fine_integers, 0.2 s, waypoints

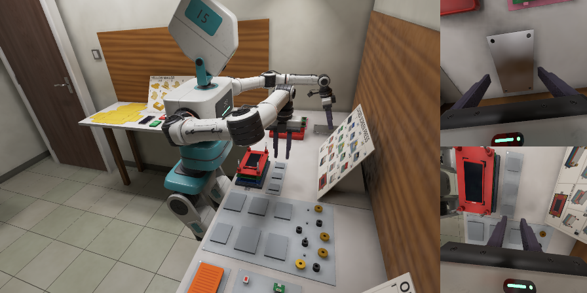R 391 -50 974, 0 0 -100, 100 0 0, 34. L 598 540 862, 26 0 -97, 0 100 -1, 122. Base. Camera 488 -897 1516, -34 80 -50, 93 34 -9
39134,-4966,97432,-22186,-22224,-9,3382,59783,53980,86176,-14,28812,-72,12162,0,0,0

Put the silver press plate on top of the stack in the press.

39122,-4981,97429,-22186,-22219,-7,3382,59791,53979,86198,6,28795,-49,12162,-12,-2,0
